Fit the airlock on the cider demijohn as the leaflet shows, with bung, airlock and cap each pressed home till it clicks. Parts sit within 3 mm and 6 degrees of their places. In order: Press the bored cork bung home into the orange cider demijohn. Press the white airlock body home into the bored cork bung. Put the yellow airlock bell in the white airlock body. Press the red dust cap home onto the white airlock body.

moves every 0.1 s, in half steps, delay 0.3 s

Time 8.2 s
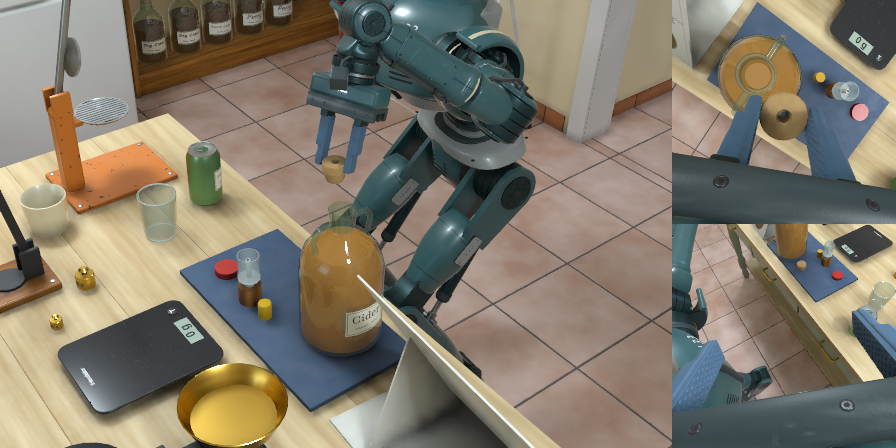C537 R491649685511557419403487478110e451677761 L503687533481593468414500551038e569682567

hold
L498504480
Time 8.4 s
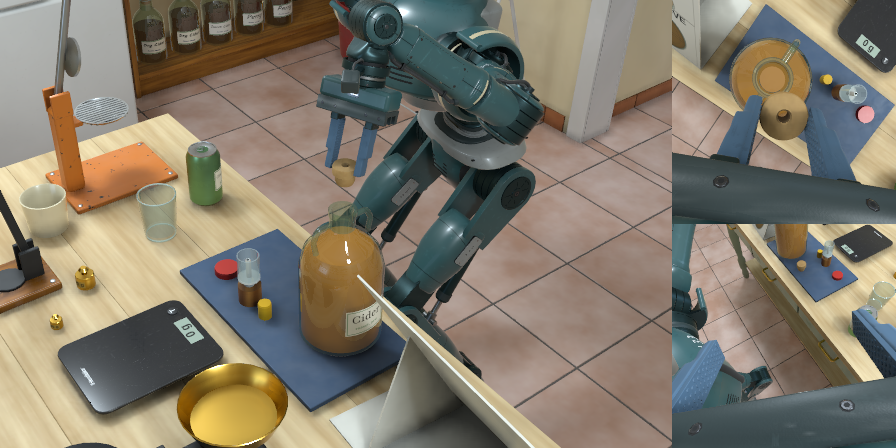C537 R491649685511557419403487478110e451677761 L506687531481593468414500550038e572682567

L496508462
L496516462
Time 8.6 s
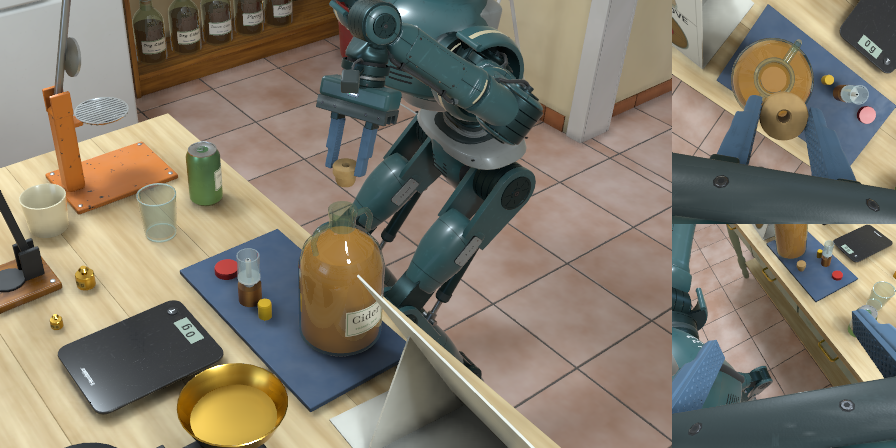C537 R491649685511557419403487478110e451677761 L506687532482593468413500550038e572682567

L495520472
L498520484
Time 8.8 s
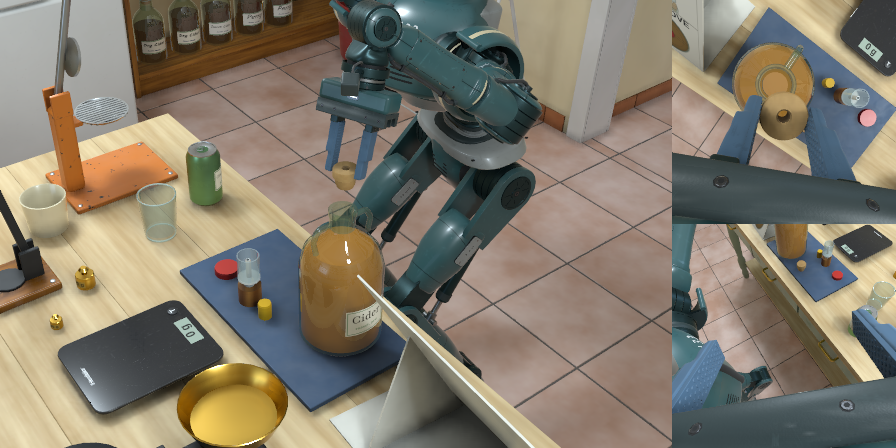C537 R491649685511557419403487478110e451677761 L506687528482593468413500550038e571682567

L500518496
L500520500
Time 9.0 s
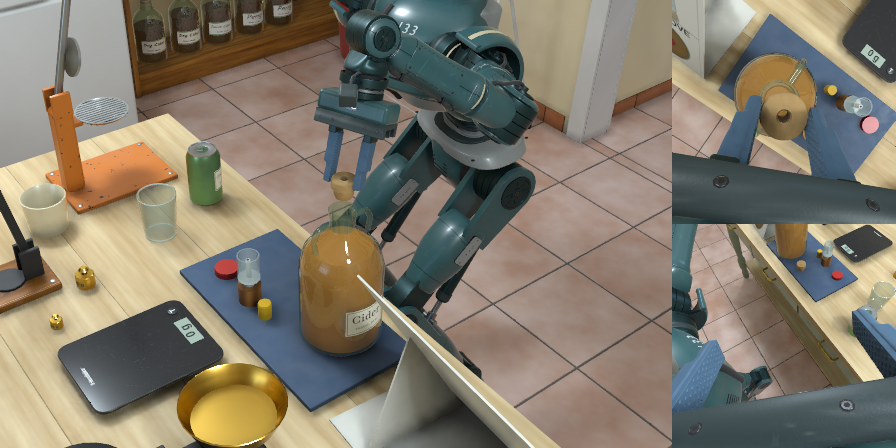C537 R491649685511557419403487478110e451677761 L505689525482593469413500550038e570682567

L500522500
L500522500
